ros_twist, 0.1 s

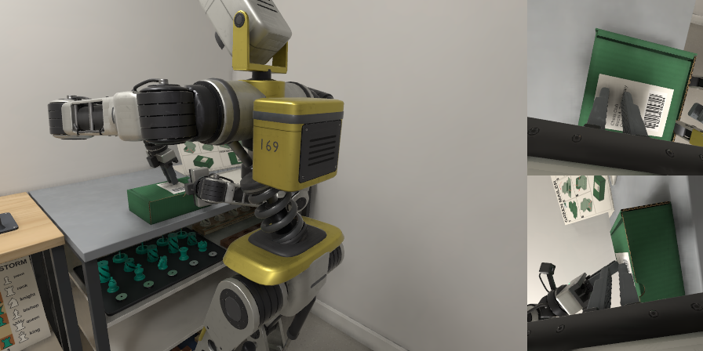R 367 -33 904, 93 -31 -21, -22 0 -98, 12. L 484 -28 890, 0 -35 -94, -100 1 0, 19. Base. Camera -428 494 1217, 65 -71 -29, -73 -68 3

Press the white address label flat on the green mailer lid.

right_twist: {linear: {x: 0.020, y: -0.207, z: 0.008}, angular: {x: 0.00, y: 0.00, z: 0.00}}
right_gripper: {position: 0.012}
left_twist: {linear: {x: -0.090, y: 0.000, z: 0.070}, angular: {x: 0.00, y: 0.00, z: 0.00}}
left_gripper: {position: 0.019}
cmd_vel: {linear: {x: 0.000, y: 0.000}, angular: {z: 0.00}}
